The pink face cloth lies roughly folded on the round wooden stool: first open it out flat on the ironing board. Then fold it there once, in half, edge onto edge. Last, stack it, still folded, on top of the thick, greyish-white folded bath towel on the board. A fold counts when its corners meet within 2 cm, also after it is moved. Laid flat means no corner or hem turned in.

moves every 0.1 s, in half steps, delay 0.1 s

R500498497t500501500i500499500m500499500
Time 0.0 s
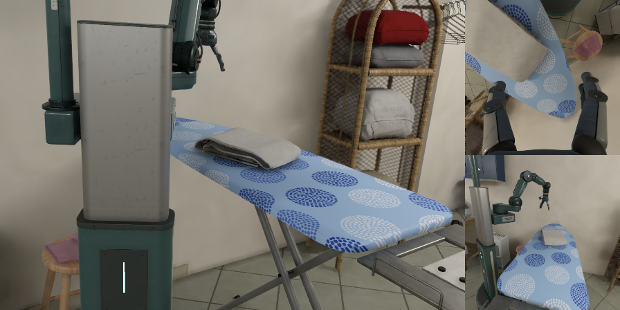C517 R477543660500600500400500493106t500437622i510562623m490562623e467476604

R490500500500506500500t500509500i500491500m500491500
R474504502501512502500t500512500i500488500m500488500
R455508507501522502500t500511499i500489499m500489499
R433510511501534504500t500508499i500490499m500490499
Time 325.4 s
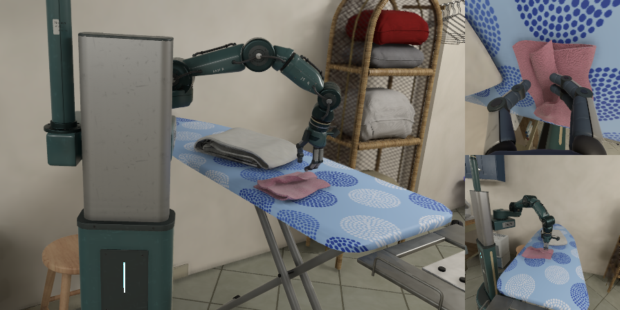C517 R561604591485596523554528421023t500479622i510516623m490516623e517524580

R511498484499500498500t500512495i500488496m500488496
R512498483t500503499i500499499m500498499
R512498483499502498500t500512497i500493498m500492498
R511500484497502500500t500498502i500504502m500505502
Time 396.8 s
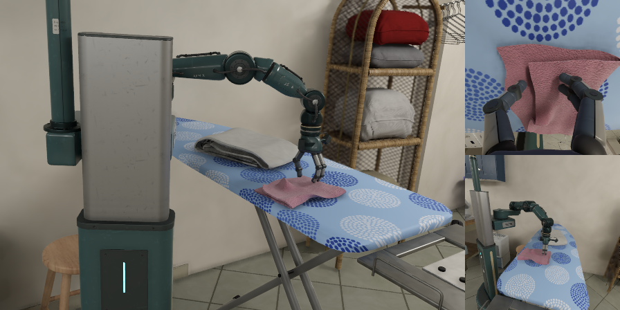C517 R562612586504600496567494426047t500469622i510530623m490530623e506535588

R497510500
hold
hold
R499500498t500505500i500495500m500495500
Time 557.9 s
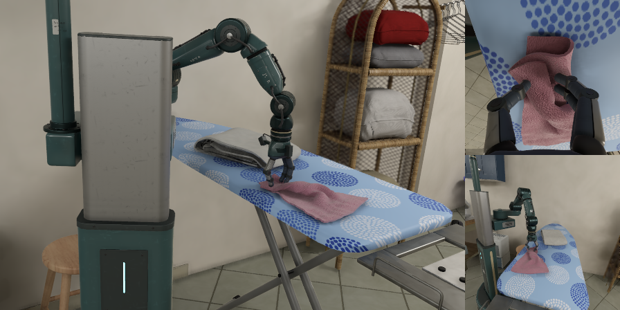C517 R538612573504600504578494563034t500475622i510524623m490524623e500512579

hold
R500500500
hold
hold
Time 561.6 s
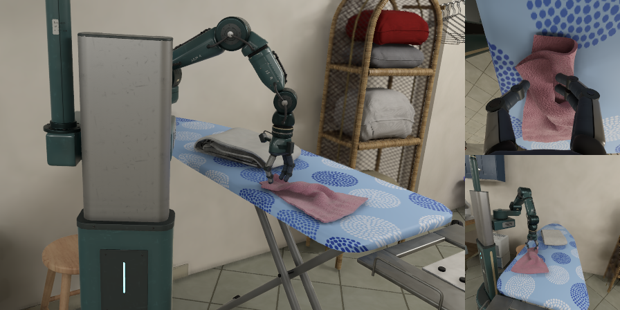C517 R538610573498600499576502565037t500474622i510525623m490525623e500511579

R498520501
R498512501
R499504498500500500500
hold
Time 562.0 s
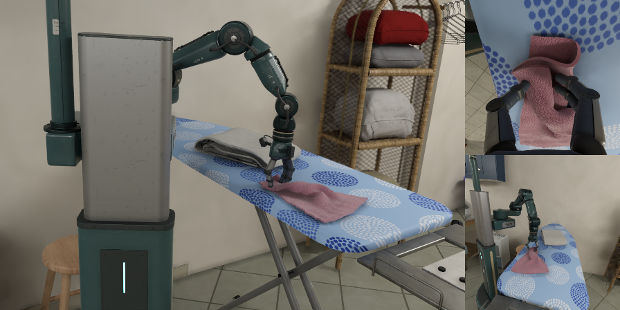C517 R538613574497600498575504566036t500474622i510525623m490525623e502513580

R497500500i500500501
hold
Rm500500501
Rt500504500i500495500m500496500
hold
R499500498502500499500t500505500i500495500m500495500
Rt500505500i500495500m500495500
R499500498503500498500i500495500m500495500
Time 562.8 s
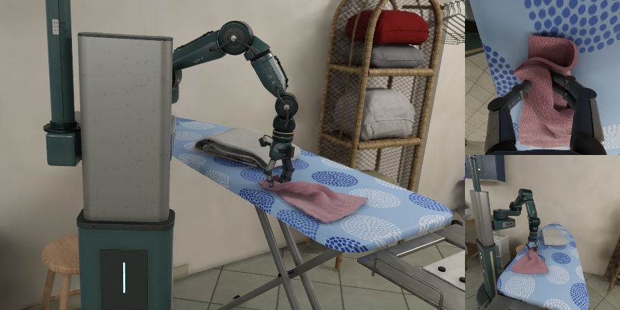C517 R538613574497600498575503566031t500477622i510522623m490523623e502513580

R497500500502500496500t500505500i500494500m500494500
R497500500502500496500t500506500i500494500
Ri500493499m500494499
R497500500503500498500t500507499i500492499m500493499
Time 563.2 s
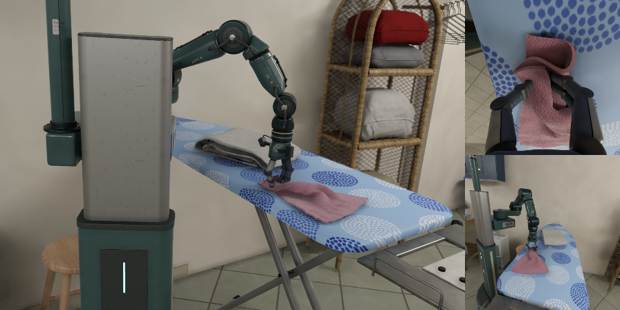C517 R538613574500600500575500566025t500480623i510519624m490520624e501513580

R497500500505500496500t500502499m500493499
R498500497504500495500t500501499i500492499m500493499
R499500498505500494500i500498499m500493499
R497500500507500492500m500493499
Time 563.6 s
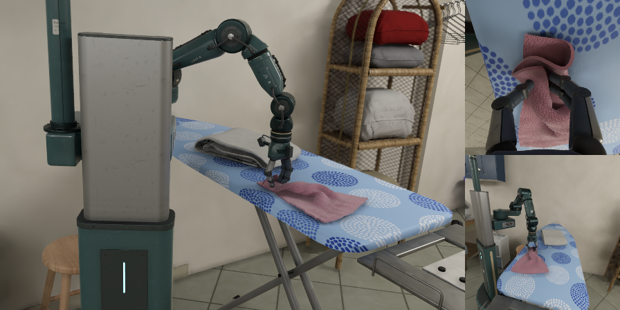C517 R538613574502600502575497566022t500480623i510516624m490517624e500512579

R496500501507500492500t500502499m500493499
R494500499507500492500m500493499
R497500500t500511496i500492497m500491496
Rt500523491i500482493m500482492
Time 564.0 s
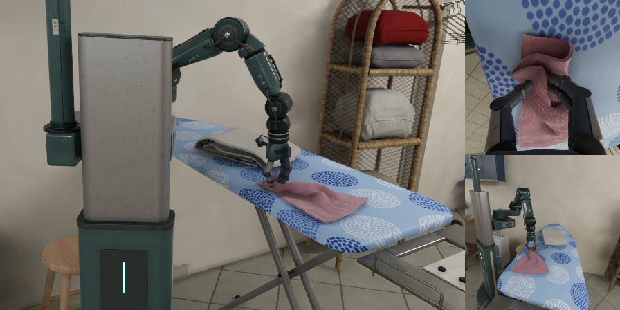C517 R538613574508599507575489565022t500479622i510516623m490514624e498511577

Rt500532483i500475488m500475487
Rt500526485i500478489m500478488
Ri500482491m500481490
Rt500521487
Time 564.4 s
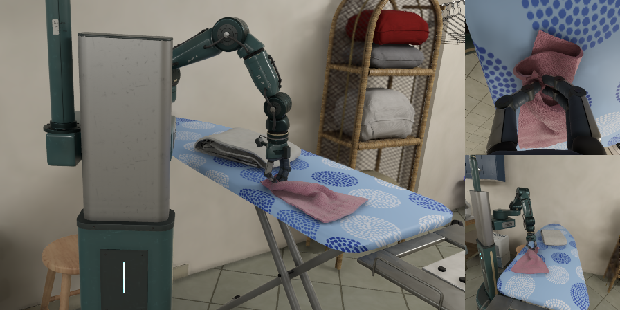C517 R538613574508599508575489565000t500492618i510505620m490504621e498511577

hold
Rm500481490
Ri500482490
Rt500522486
Rm500481489
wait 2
R501486504498500504500
R507472510493500508500
R511466511490502510500
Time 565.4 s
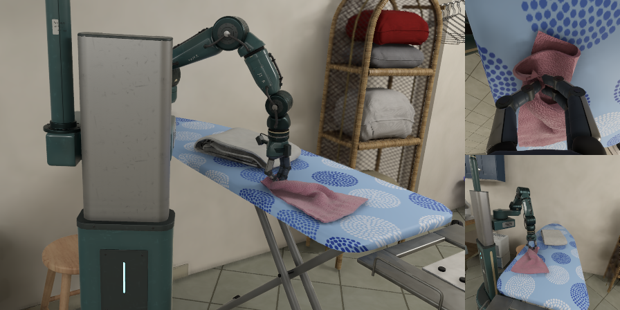C517 R538611574506600506575491565000t500492618i510505620m490504621e498511578

R511464511490502510500
R511462514490500510500
R513462517490498510500
R517460522492498509500
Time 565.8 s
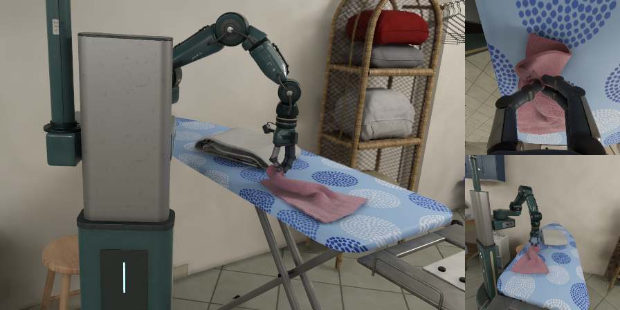C517 R541602578497600498575504566000t500492618i510505620m490504621e499508583

R520460530493498508500
R523460533495496506500
R525462536496496505500
R525464536496496505500
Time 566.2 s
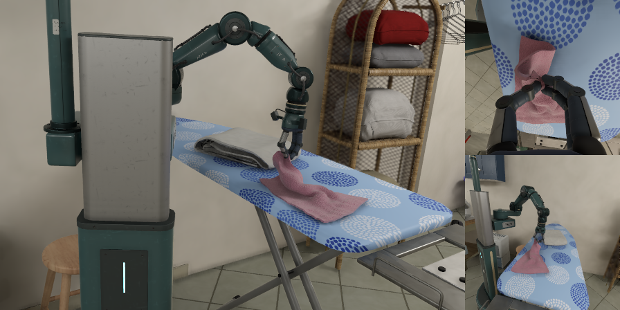C517 R547593585492599493573510567000t500492618i510505620m490504621e501508588

R527470538496496505500
R528490536495496504500
R527512535496494501500
R524524532
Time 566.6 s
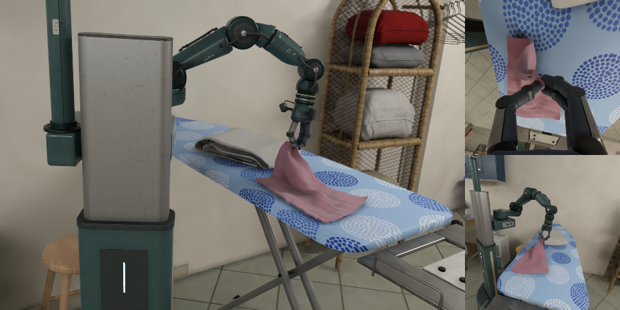C517 R553591593489599489571515569000t500492618i510505620m490504621e506512592

R524530527499496498500
R522532526497496500500
R524532527497496500500
R524532527497496500500
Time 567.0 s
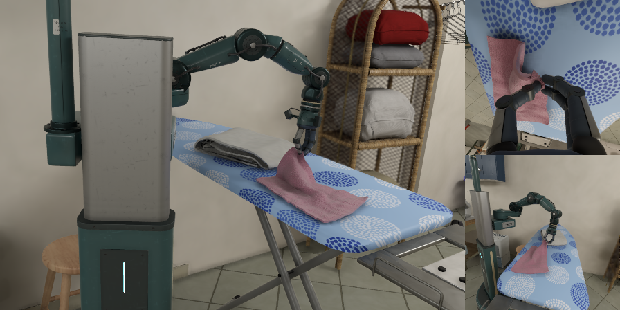C517 R559598600490599487568517571000t500492618i510505620m490504621e512520595

R524532527499496498500
R524532527499496498500
R524530527499496498500
R520528523498496501500
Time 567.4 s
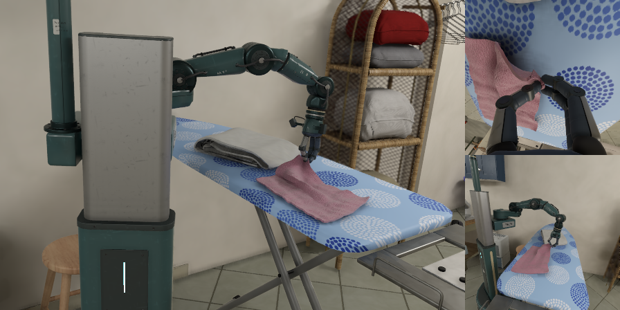C517 R565605606490598485566518573000t500492618i510505620m490504621e518531598

R516522518
R507512510500498500500
hold
hold
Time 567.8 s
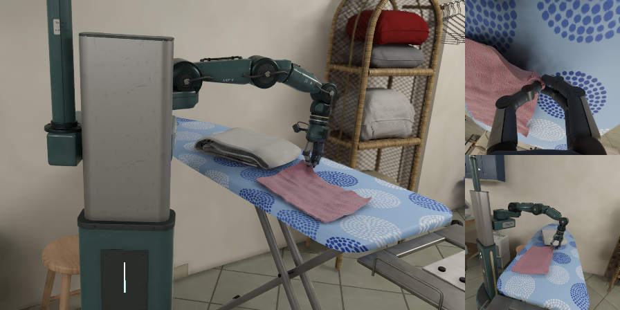C517 R567609609490598484565519574000t500492618i510505620m490504621e520537598

hold
R499498498
R500500503503500498500
R499502511504500495500
R495502516504500495500
